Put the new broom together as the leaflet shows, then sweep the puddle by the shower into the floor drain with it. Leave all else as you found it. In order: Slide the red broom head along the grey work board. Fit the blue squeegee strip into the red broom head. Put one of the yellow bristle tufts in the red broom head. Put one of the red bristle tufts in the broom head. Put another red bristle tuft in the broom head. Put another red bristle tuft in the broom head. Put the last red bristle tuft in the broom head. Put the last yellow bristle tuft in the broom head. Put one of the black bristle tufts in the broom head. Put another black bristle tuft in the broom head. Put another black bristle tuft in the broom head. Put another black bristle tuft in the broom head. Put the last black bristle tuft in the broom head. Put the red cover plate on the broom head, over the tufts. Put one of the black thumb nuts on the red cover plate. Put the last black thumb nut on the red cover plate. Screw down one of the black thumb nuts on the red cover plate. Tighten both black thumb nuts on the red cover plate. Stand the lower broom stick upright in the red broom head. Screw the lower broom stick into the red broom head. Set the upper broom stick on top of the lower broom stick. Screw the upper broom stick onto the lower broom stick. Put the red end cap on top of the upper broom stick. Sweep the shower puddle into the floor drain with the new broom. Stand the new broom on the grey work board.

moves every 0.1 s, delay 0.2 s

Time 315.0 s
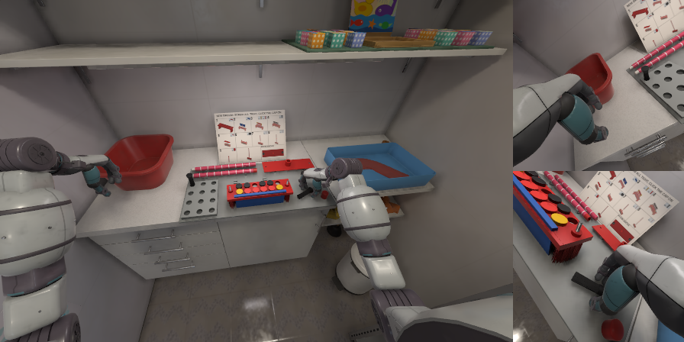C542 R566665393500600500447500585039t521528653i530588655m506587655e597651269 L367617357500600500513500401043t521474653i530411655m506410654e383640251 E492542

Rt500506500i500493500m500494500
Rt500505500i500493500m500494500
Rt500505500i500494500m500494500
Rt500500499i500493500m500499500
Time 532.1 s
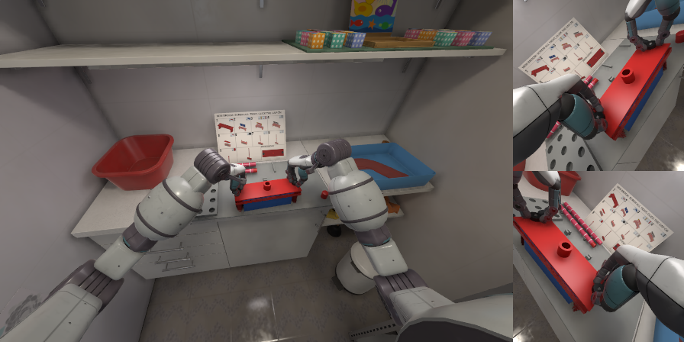C542 R545642387500600500446500584017t521538653i530577655m505574654e602645279 L480642375499600500470500405015t527459652i530422654m505425653e394632279 E492542

L501500499499507500500
L501500499499514500500t493471488
L501500500500518500500
L501500500500518500500
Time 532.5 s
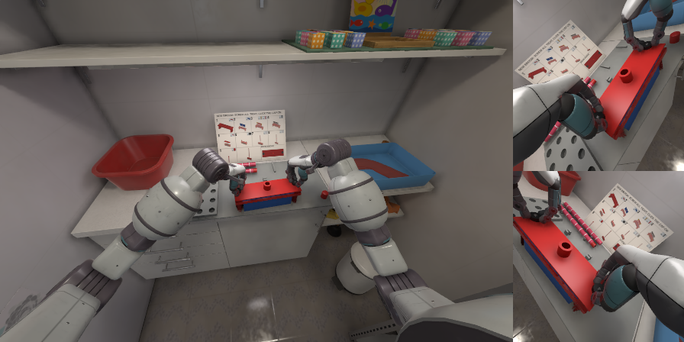C542 R545642387500600500446500584017t521538653i530577655m505574654e602645279 L480642374499600500464500407015t527459652i530421654m504425653e393631279 E492542

L501500499500518500500
L501500499499518499500t491472488
L501500499499518499500
L501500500500517500500
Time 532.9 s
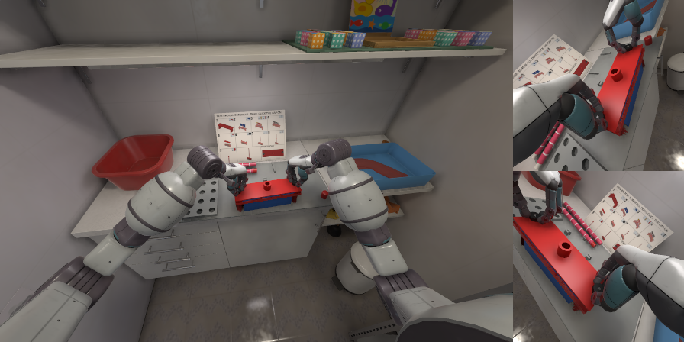C542 R545642387500600500446500584017t521538653i530577655m505574654e602645279 L480642374499600500441500419015t527459652i530421654m504425653e388627280 E492542

Rt505534487m502491497 L501500500500512500500
Lt490472488
hold
Lt488472488m503508497
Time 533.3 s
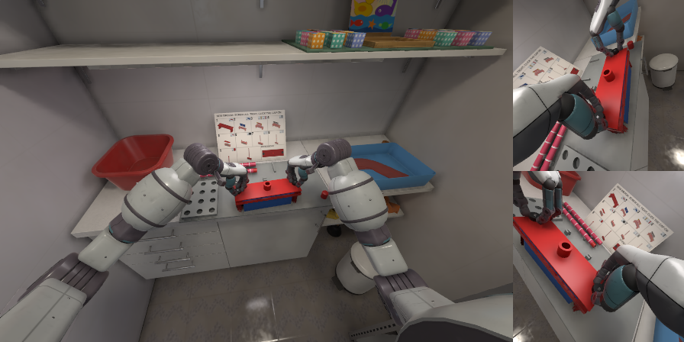C542 R545642387500600500446500584017t521538653i530577655m506574654e602645279 L480642374499600501430500429015t527459652i530421654m504426653e386625281 E492542

hold
L501500499499505500500
L501500499499510500500
L501500499500515500500t487472487
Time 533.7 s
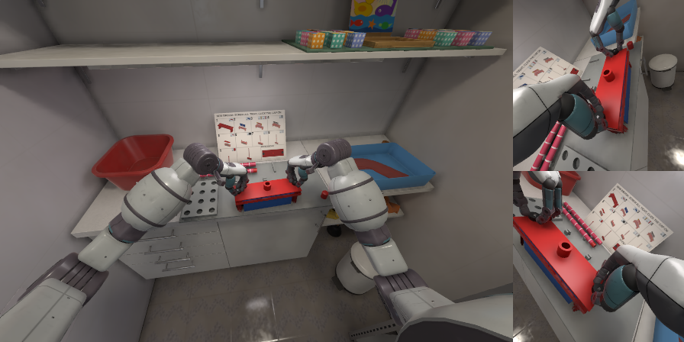C542 R545642387500600500446500584017t521538653i530577655m506574654e602645279 L480642374499600501430500429016t527459652i531421654m505425654e386625281 E492542

L501500499500517500500
L501500499499517500500
L501500499499517500500t486471487
L501500499500514500500
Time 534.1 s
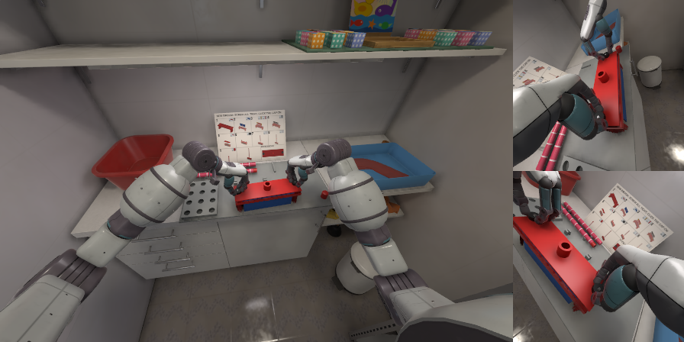C542 R545642387500600500446500584017t521538653i530577655m506574655e602645279 L480642374499600501418500442016t527460652i530421654m505425654e385623282 E492542

hold
L501500499499504500500t484471487
hold
hold
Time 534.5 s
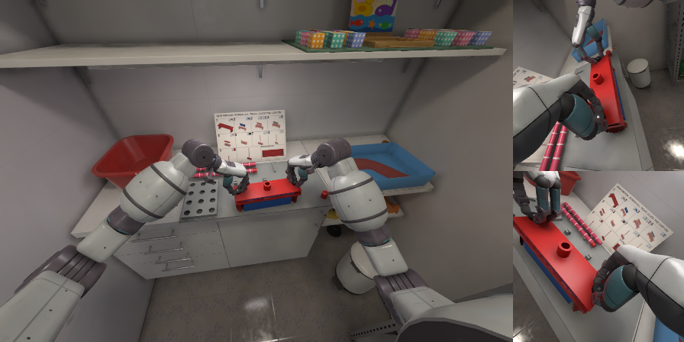C542 R545642387500600500446500584017t521538653i530577655m506574655e602645279 L480642374499600501412500453016t527460652i530421654m505425654e385621284 E492542

L501501499500507500500
L500501499500511500500
L499500500500513500500t492472489i499512496m501517493
L499500500499513500500t494473489i499506498m501519492
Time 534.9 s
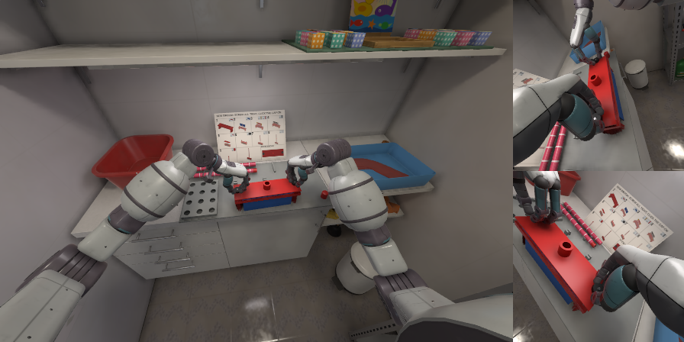C542 R545642387500600500446500584017t522538653i530577655m506574655e602645279 L480642374500600501409500457013t518459651i530432651m506418656e385621284 E492542

L500500500499513501500
L500500500499513501500
Lt494473489i500509497m503520491
Li500509497m502520492
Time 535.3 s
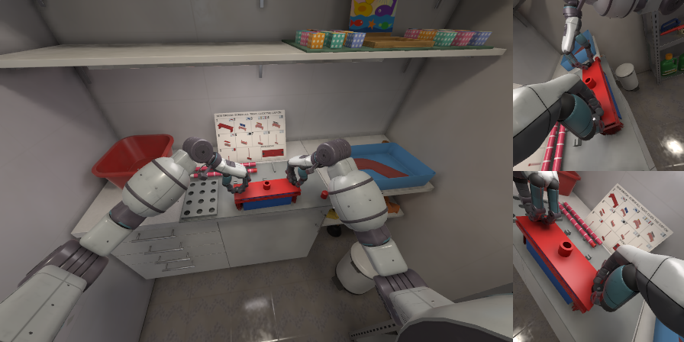C542 R545642387500600500446500584017t523538653i530577655m506574654e602645279 L480642374499600501403500474010t515458651i529436650m505418656e386619287 E492542

Lt499475491
L501500500500501500500
Lt500474491m500521492
Rt502534486i499477491
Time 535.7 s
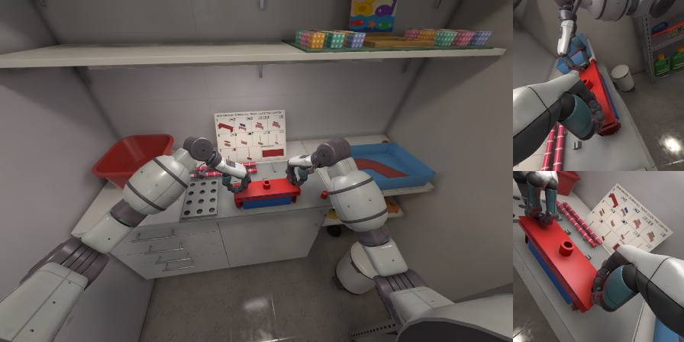C542 R545642387500600500446500584017t523538653i530577655m506574654e602645279 L480642374500600501403500477005t514457651i529444647m507418656e386618288 E492542

R500501500500503500500 Lt501473490i500501499m501522491
R500501500500509500500
R500500501500514499500
R500500501500516499500 Lt502473490i500501500m500523491
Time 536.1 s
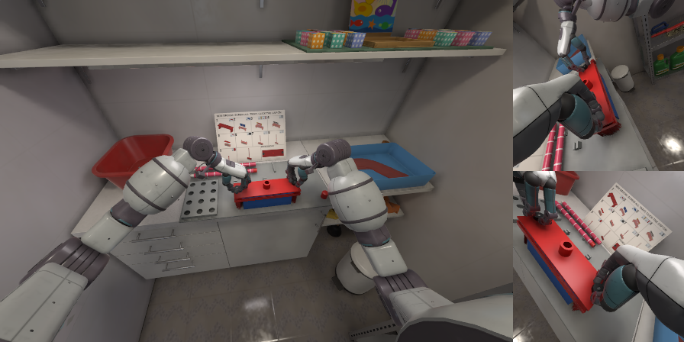C542 R545642387500600500448500586017t522538653i530577655m506574655e602645279 L479642374500600501402500478004t515456652i529445647m507418656e386618288 E492542

R500501501500517500500
R501501501500517500500
R501500501499517499500t508533487m501488495 Lt502474490i500502499m500524490
R501500501499516499500
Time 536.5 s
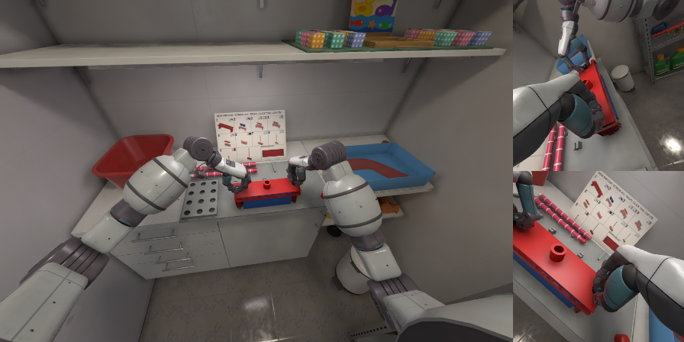C542 R544642387500600500468499595017t517538652i530576654m506576655e598648277 L480642374500600501402500478004t516455652i529445647m507418656e386618288 E492542

R501500501500513499500t512533487i499480492
R501500500500508500500 Lt503474490m500525489
R502500500t515534487
Lt503480493i500499501m499523490
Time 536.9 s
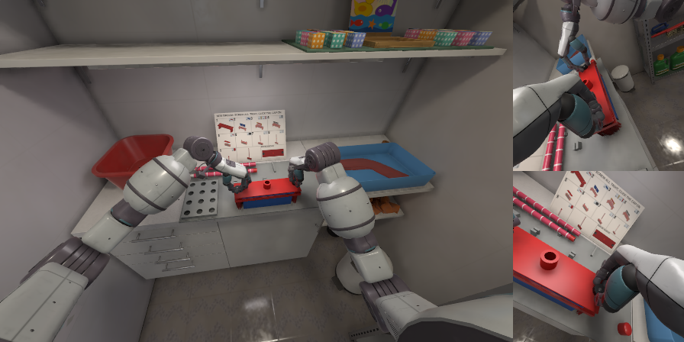C542 R544642387500600500487500599017t513538652i531575654m507577655e592650277 L480642374500600501402500478003t516455652i529445647m507418656e386618288 E492542

Rt516534487 Lt503481494m499523491
R500500500500500500500 Lt504478492i500501500m500524490
Rt517535487m500486494
Lt504477492m502524490
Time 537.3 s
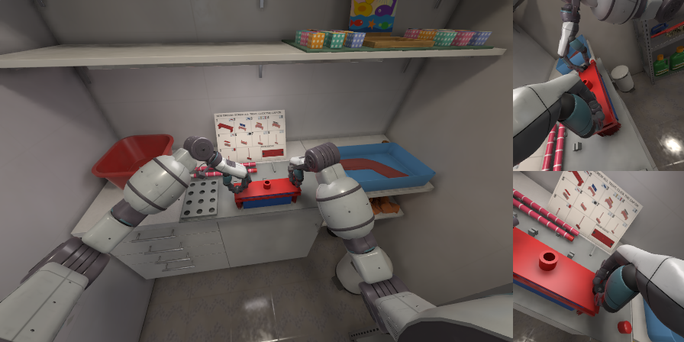C542 R544642387500600500487500599017t514538652i532575654m507577655e592650277 L480642374500600501402500478003t517455652i529444648m505418656e386618288 E492542

Rt518535486
R500500500500500500500
Rt519535486
hold
hold
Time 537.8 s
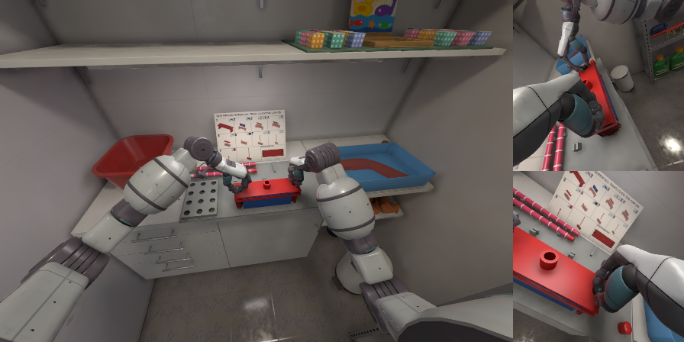C542 R544642387500600501485499599017t515538652i532575654m506576655e593650276 L480642374500600501402500478003t517455652i529444648m505419656e386618288 E492542

Rt518534488m500487495 Lt504478492i500502499m501520491
Rt509517496i498491497m500494498 Lt502490497i500500499m501512496
Rt499500500i500501500m501500500 Lt500501500i500499500m500501500
Rm501501500 Lt499502500i500498500m501500500
Rt501500500 Lm500500499
Rt501500500i500501500m500501500 Lt500501500i500498501m500500499
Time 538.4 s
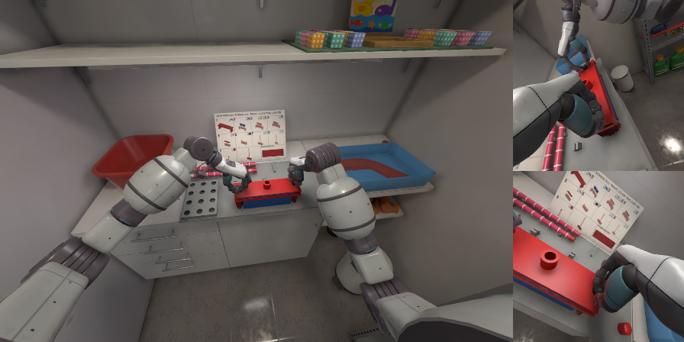C542 R544642387500600501485499599020t514536652i532576654m506578655e593650276 L480641374500600501402500478005t517456652i529443648m505417657e386618288 E492542

Rt501499500m500501500 Lt500502500i500498501m500499500
Rt502496500i500505500m500506500 Lt501506500i500493502m500496500
Rt505492500i499510500m499510499 Lt502510500i500483504m500494499
Rt506494500i498510500m499510499 Lt503512501i500478505m500490499
Rt504497500i498505500m499505499 Li500481504m501491499
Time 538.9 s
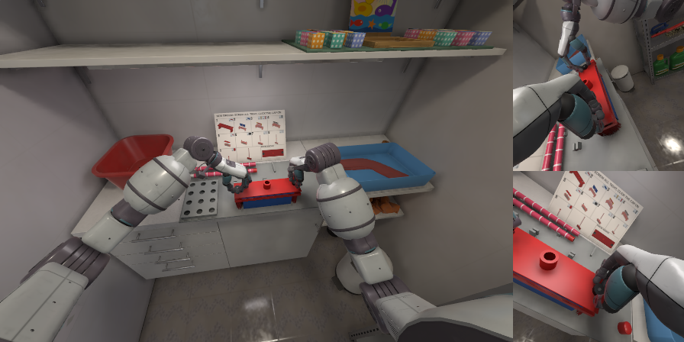C542 R544642387500600501486499599028t516533653i532580654m506582655e592650276 L480642374500600501402500478015t518461652i530437649m505414656e386618288 E492542

Rm500499500 Li500489502m501498499
Ri500499500 Lt501502500i500494501m500502500
Rt501501500 Lt501501500m500504500
Lm500504500
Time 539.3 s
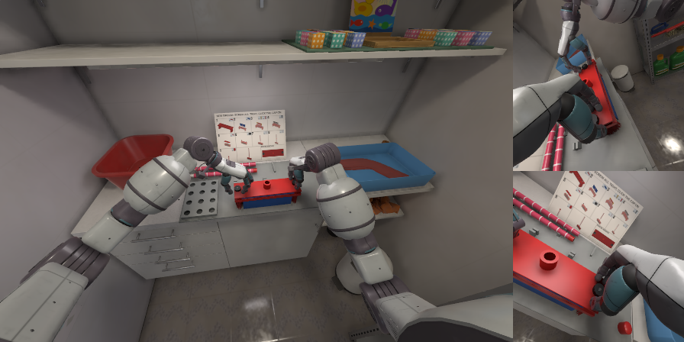C542 R544642387500600501486499599039t520528653i530587654m505588654e592650276 L480642374500600501402500478039t520471653i530416654m506406654e386618288 E492542

Rt501501501 L500500501500498500500m500504500
R502501501499499499500 L499500503499493500500
R503501502499496499500 L499500506499488500500
R504500502499493499500 L498500508499483500500
